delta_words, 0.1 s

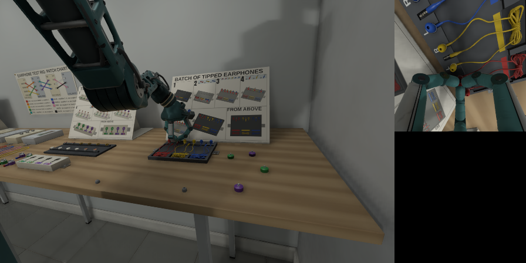R -102 235 656, -2 100 8, -95 0 -30, 7, tips 0 -11 136, 10 6 135, -10 6 136. Base. Camera 255, -3 30 95, 100 10 0

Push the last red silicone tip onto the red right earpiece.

R down 3 tipaway 0 close 7t500502499i497497498m505499497 B500500500
